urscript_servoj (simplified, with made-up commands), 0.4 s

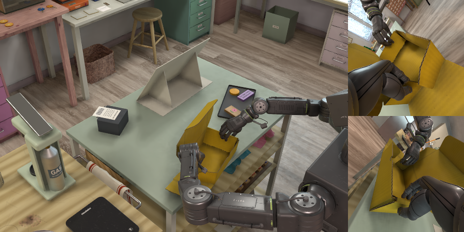R joints 61 51 -70 90 99 -42 -53, 576 -163 864, 28 13 -95, 27 94 21, 23, tips 11 21 104, 18 53 105, 3 60 105, -11 61 102, -23 56 92. L joints 78 33 -93 83 94 -44 -43, 580 64 844, 22 5 -97, -14 99 2, 0, tips 11 -32 103, 18 -42 105, 4 -41 105, -10 -39 102, -23 -42 91. Torso joints 674. Base. Camera -111 968 2027, 52 -58 -62, -74 -68 1
right: servoj([1.0639, 0.8856, -1.2184, 1.5728, 1.7307, -0.7383, -0.9253])
right: rq_move(182)
right: set_thumb([0.011, 0.021, 0.104])
right: set_index([0.018, 0.053, 0.105])
right: set_middle([0.003, 0.060, 0.105])
right: set_ring([-0.011, 0.061, 0.102])
right: set_little([-0.023, 0.056, 0.092])
left: servoj([1.3685, 0.5830, -1.6230, 1.4449, 1.6467, -0.7612, -0.7423])
left: rq_move(255)
left: set_thumb([0.011, -0.032, 0.103])
left: set_index([0.018, -0.042, 0.105])
left: set_middle([0.004, -0.041, 0.105])
left: set_ring([-0.010, -0.039, 0.102])
left: set_little([-0.023, -0.042, 0.091])
set_torso([0.674])
set_base([0.000, 0.000, 0.0000])

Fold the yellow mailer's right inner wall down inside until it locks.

right: servoj([1.0649, 0.8735, -1.2187, 1.5521, 1.7404, -0.7521, -0.9438])
right: set_thumb([0.012, 0.022, 0.104])
right: set_index([0.018, 0.054, 0.105])
right: set_middle([0.003, 0.061, 0.105])
right: set_little([-0.023, 0.055, 0.092])
left: servoj([1.3535, 0.5749, -1.6243, 1.4218, 1.6558, -0.7596, -0.7652])
left: set_thumb([0.016, -0.061, 0.087])
left: set_index([0.016, -0.023, 0.095])
left: set_middle([0.004, -0.033, 0.100])
left: set_ring([-0.010, -0.037, 0.100])
